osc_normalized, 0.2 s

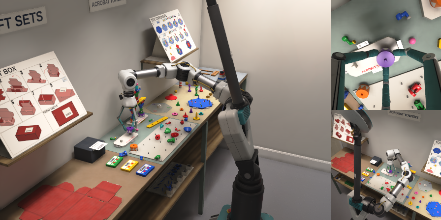R 692 -1 43, 0 0 -100, -84 -55 0, 36, tips 0 -25 199, 21 12 199, -22 13 199. Camera -229 1682 1002, 35 -84 -40, -92 -39 0

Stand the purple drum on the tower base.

[-0.001, -0.001, -0.010, 0.000, 0.000, 0.000, 0.75, 0.000, 0.000, 0.000, 0.000, 0.000, 0.000, 0.000, 0.000, 0.000]
